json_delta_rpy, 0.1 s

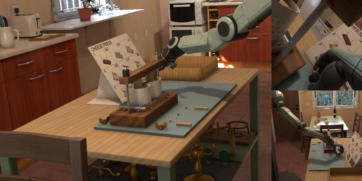R 780 -345 37, 21 -10 -97, 95 27 17, 38, tips 19 28 149, 31 85 150, 8 85 150, -13 48 79. Base. Camera 87 1520 574, 36 -90 -25, -93 -35 -8

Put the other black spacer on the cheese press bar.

{"arm": {"grip": 0.29, "thumb": {"thumb_x": 0.0, "thumb_y": 2.5, "thumb_z": 0.0}, "index": {"index_x": 0.0, "index_y": -2.5, "index_z": 0.0}, "middle": {"middle_x": 0.0, "middle_y": -2.5, "middle_z": 0.0}}}
